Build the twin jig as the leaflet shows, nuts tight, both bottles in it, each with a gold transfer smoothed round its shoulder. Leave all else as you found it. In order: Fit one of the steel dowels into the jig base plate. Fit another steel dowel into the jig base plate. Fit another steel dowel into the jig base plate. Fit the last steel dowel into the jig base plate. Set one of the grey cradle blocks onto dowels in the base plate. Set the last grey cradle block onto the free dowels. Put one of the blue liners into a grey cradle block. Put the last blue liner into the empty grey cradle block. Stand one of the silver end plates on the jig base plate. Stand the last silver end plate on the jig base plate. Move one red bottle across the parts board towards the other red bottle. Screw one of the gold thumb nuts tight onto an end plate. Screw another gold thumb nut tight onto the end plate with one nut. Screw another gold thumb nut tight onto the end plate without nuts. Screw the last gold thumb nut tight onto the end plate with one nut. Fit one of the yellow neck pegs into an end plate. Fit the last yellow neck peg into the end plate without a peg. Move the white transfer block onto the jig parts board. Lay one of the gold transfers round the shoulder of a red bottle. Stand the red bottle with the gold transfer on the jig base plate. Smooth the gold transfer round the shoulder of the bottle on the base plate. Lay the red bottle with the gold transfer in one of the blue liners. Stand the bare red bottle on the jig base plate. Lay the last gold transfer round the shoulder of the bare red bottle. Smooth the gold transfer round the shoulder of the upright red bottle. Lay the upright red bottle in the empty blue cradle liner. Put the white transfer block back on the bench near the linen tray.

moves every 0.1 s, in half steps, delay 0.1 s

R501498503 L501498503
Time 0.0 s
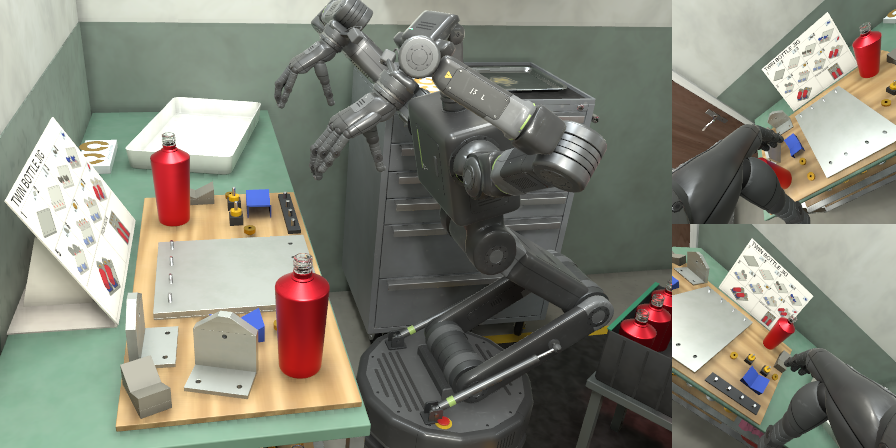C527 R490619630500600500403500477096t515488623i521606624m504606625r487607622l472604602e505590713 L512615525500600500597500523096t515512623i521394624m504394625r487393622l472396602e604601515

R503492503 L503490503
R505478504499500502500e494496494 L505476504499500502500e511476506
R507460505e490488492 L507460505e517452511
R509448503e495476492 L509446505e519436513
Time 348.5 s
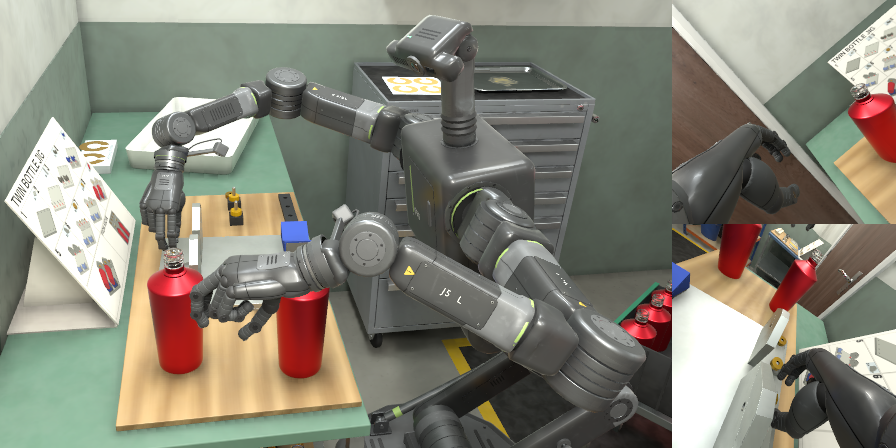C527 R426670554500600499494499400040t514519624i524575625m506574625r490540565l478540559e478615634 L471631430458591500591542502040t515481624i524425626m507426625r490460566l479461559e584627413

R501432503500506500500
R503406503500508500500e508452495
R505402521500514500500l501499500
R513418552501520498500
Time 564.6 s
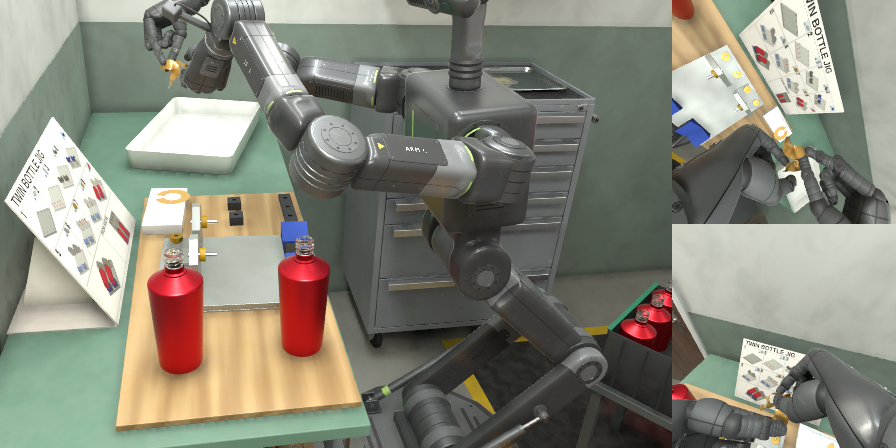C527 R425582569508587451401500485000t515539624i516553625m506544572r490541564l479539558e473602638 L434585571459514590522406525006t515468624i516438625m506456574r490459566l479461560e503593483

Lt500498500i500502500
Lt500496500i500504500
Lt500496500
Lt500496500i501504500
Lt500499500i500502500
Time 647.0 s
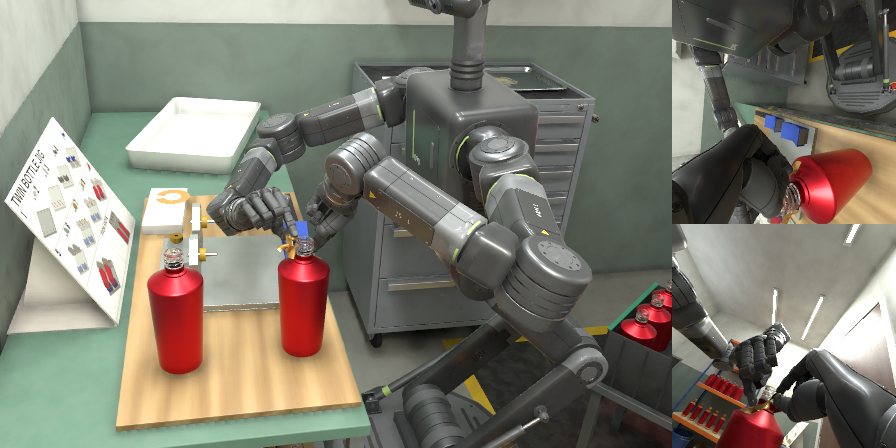C527 R489636500555525420508404475000t515539624i516552625m507544572r490541564l479540557e477637616 L498641499448585502468483407000t521456580i517452624m506457574r490460566l478462560e572614434

L502506501
L502504501
hold
hold
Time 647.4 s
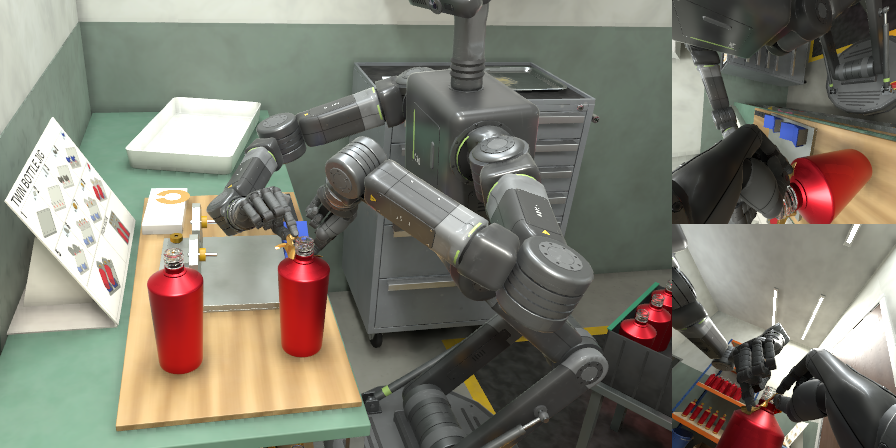C527 R489636500555525420508403475000t515539624i516552625m507544572r490541564l479540557e477637616 L499642499447585502468483407000t521456580i517453624m506457574r490460566l478462560e573614434

hold
hold
hold
hold
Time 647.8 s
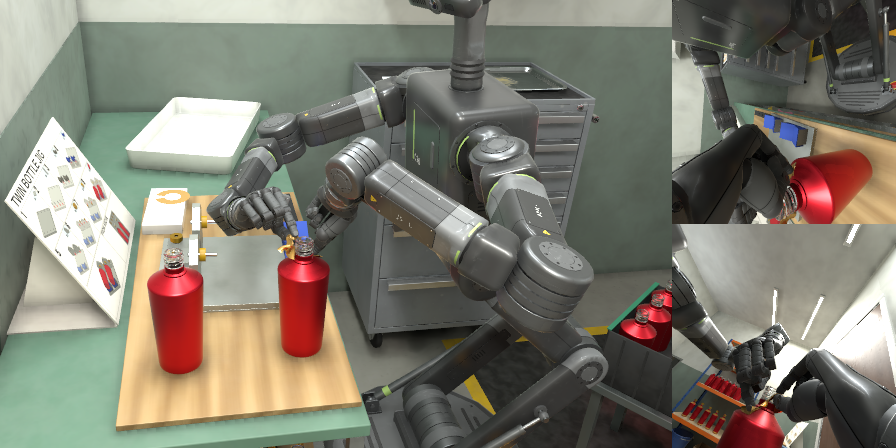C527 R489636500555525420508404475000t515539624i516552625m507544572r490541564l479540557e477637616 L499642499447585502468483407000t521456580i517453624m506457574r490460566l478462560e573614434

hold
hold
hold
hold
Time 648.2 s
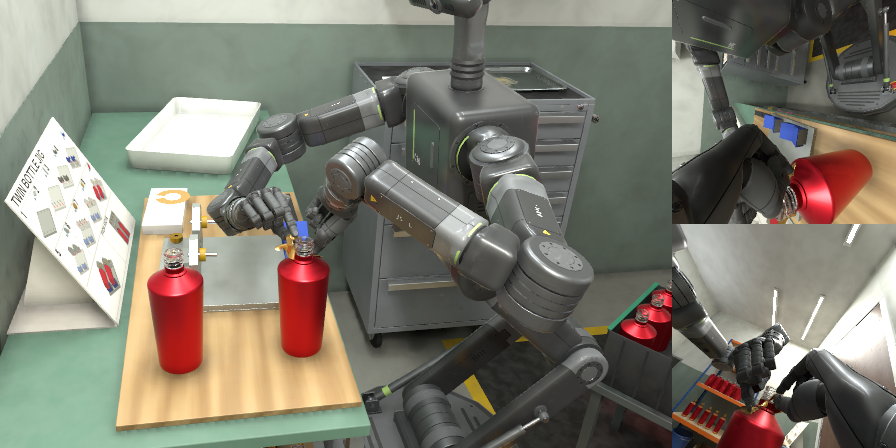C527 R489636500555525420508404475000t515539624i516552625m507544572r490541564l479540557e477637616 L499642499447585502468483407000t521456580i517453624m506457574r490460566l478462560e573614434

hold
hold
hold
hold
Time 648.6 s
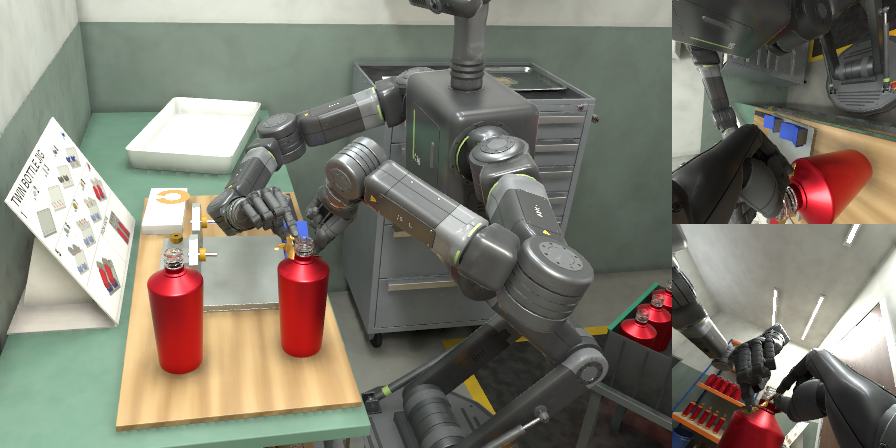C527 R489636500555525420508404475000t515539624i516552625m507544572r490541564l479540557e477637616 L499642499447585502468483407000t521456580i517453624m506457574r490460566l478462560e573614434

hold
hold
hold
hold
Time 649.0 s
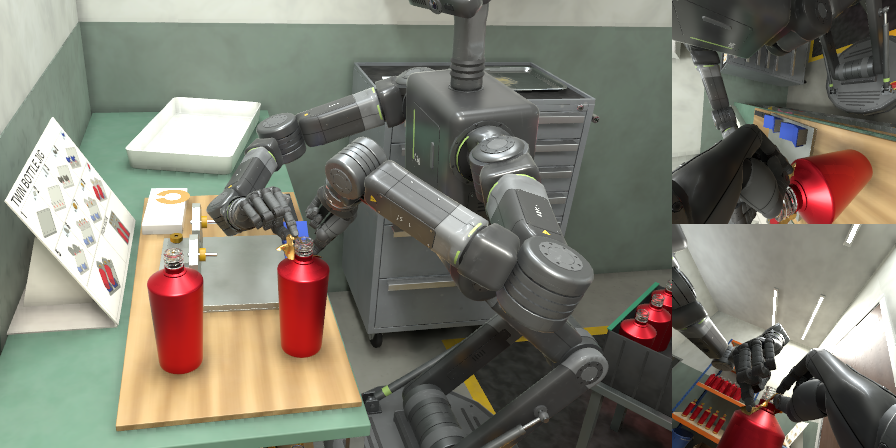C527 R489636500555525420508404475000t515539624i516552625m507544572r490541564l479540557e477637616 L499642499447585502468483407000t521456580i517453624m506457574r490460566l478462560e573614434

hold
hold
hold
hold
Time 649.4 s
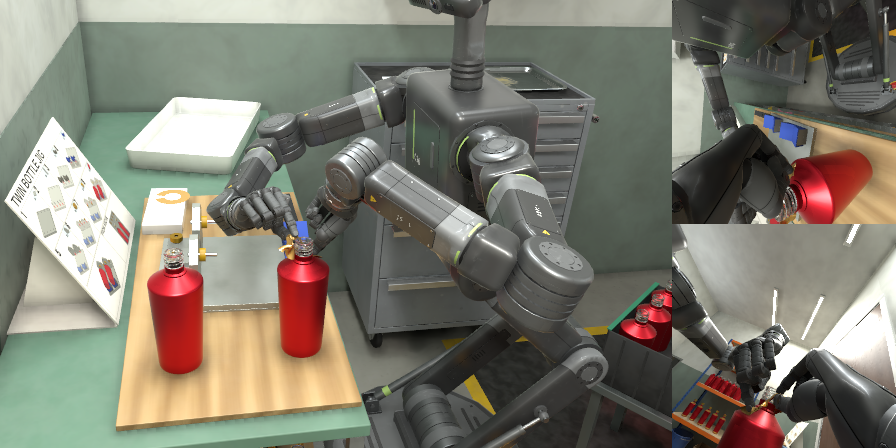C527 R489636500555525420508404475000t515539624i516552625m507544572r490541564l479540557e477637616 L499642499447585502468483407000t521456580i517453624m506457574r490460566l478462560e573614434

Li500499500
hold
Li500501500
Li500499500
